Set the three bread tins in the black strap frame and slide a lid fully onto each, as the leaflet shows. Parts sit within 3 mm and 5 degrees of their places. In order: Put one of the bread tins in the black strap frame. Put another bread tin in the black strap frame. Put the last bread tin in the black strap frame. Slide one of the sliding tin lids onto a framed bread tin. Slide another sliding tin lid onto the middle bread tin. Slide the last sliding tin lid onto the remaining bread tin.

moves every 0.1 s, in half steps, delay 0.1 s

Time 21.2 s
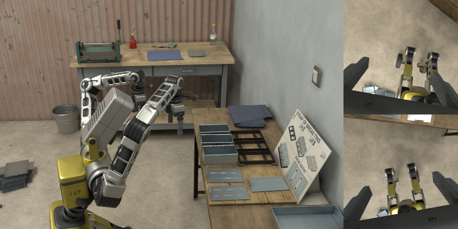C526 R500692600501600500535499406110e464663543 L454708665500600500535500406110e388675687

hold
R500496500 L500496500
R500488500e500488500 L500488500e500488500
R500476500e500474500 L500476500e500474500
R500464500e500462500 L500464500e500462500
R500454500e500458502 L500454500e500458498
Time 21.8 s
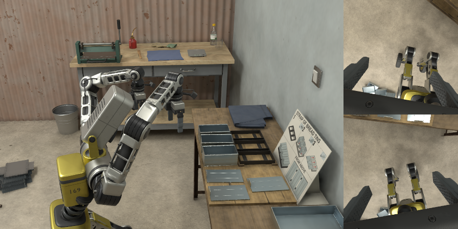C526 R500688600501600500535499406110e464660543 L454705665500600500535500406110e388673687

R500448500e501458504 L500448500e500454498
R500450500e501458504 L500450500e500456498
R500456500e500458502 L500456500e500458500
R500460500e500458500 L500458500e500458500
R500458500e500458500 L500458500e500458500
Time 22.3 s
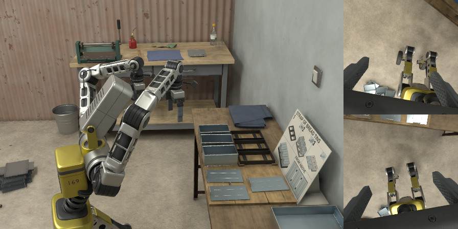C526 R500675600501600500535499406110e464649544 L454692666500600500535500406110e389661687

R500458500e502458500 L500458500e500458500
R500460500e500458498 L500462500e500458500
R500458500e500458500 L500458500e500458500
R500458500e500458500 L500458500e500458500
R500460500e500458500 L500460500e500458500
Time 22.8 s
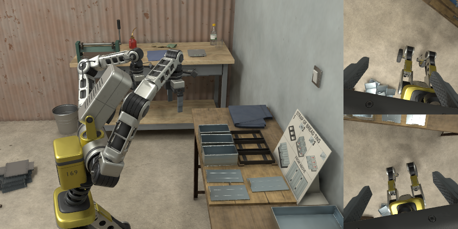C526 R500664600501600500535499406110e464638544 L454680666500600500535500406110e389650686

R500460500e500458498 L500460500e500458500
R500458500e500458500 L500458500e500458500
R500458500e500458500 L500458500e500458500
R500462500e500458498 L500462500e500460502
R500470500e499456494 L500470500e499462504
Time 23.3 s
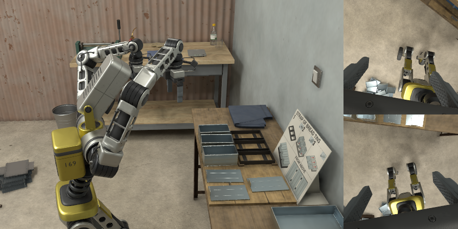C526 R500653600501600500535499406110e464627544 L454669666500600500535500406110e389638686

R500482500e499468494 L500482500e499474504
hold
hold
hold
hold
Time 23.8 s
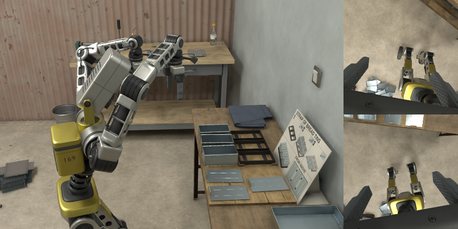C526 R500650600501600500535499406110e464620543 L454666666500600500535500406110e388633687

R500498500
B504500497
B515500489
B529499479
B541499469
L508502500 B551498462
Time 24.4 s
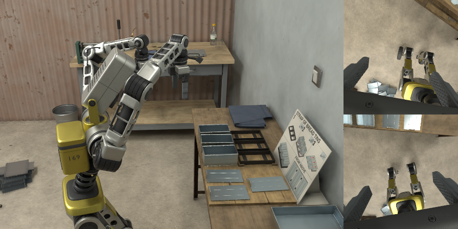C526 R508649598501600500531499405110e468621543 L465666666500600500531500405110e397633689

R502500498 B558498457
B562498454
B563498453
B561497455
B555497459
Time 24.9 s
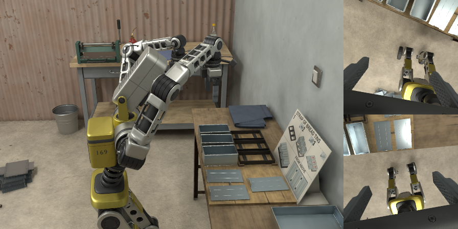C526 R541650589500600499515499401110e491621541 L509666663500600500515500401110e444633697

B546498465
B536499473
B523500482
R496498502 L496498502 B510500492
hold
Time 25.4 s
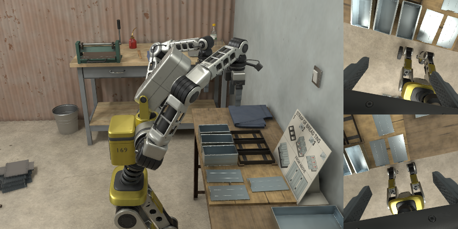C526 R561650580500600500504500400110e508621537 L537666657499600500504500400110e480633697

L494498500
hold
hold
hold
hold
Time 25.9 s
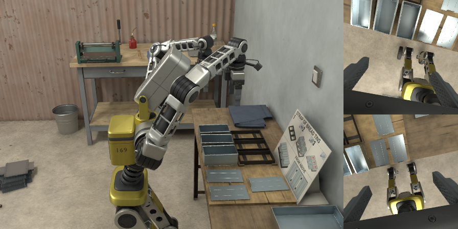C526 R560650581500600499504499400110e508621537 L536666657500600500504500400110e480633697

E501501
E517507
E544519
E573531
E587537
E578533
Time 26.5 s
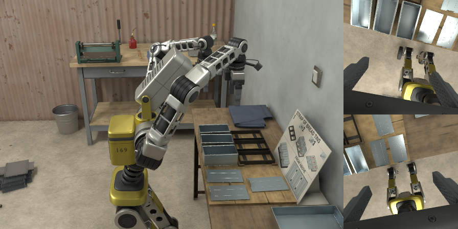C526 R560650581500600499504499400110e508621537 L536666657500600500504500400110e480633697

E551522
hold
hold
hold
hold
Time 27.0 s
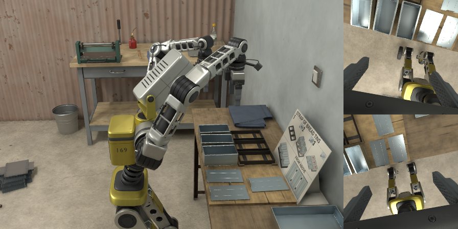C526 R560650581500600499504499400110e508621537 L536666657500600500504500400110e481633697

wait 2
L494512511500490500493
L488528528500478500474
L479548548500462500500
L471564562500448500481
L466574571500440500500
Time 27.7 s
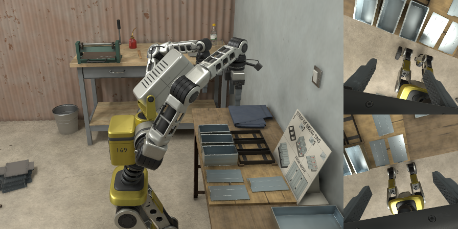C526 R560650580500600500504500400110e508621537 L534672662500600500520500402084e477637702

L465576574500438500481
L464576576500438500500e456590552
L468574571500440500486e458596545
L477560553502456501500
L489544536502470501500
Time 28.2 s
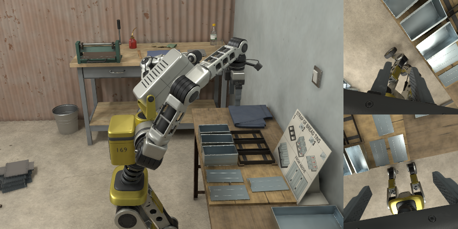C526 R560650581500600500504500400110e508620537 L525692682501600499569499428032e465660717

L494534530502476501500e502568518
L494534528502478501500e496554511
L494536528502478501496e480526503
L502558535502472501500
L513582547500464500500
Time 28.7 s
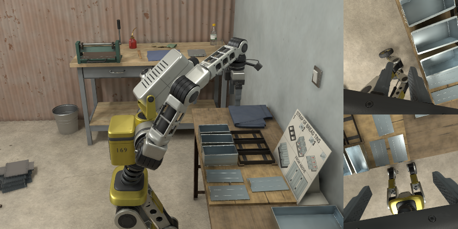C526 R560650581500600500504499400110e508621537 L523703690501600500585500447028e463675721

L521596552500460500500
L528600551500462500500
L532600548500466500500
L532600546500466500500
L531596545500466500500
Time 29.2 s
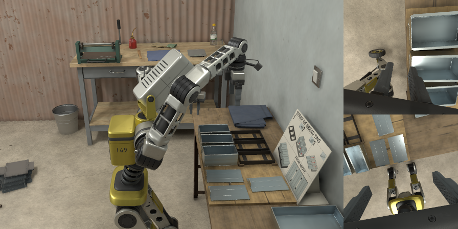C526 R560650581500600499504499400110e508621537 L528727703500600500597500477028e458672719

L529592542500468500500
L524574534501474498500
L517552523503482499500
L509526512502490501500
hold
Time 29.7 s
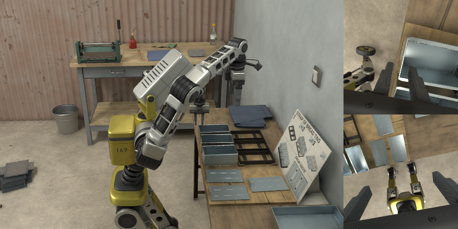C526 R560650581500600499504499400110e508621537 L535748712500600500600500503028e465679721

hold
hold
hold
L502514501
L501530503
L500542500
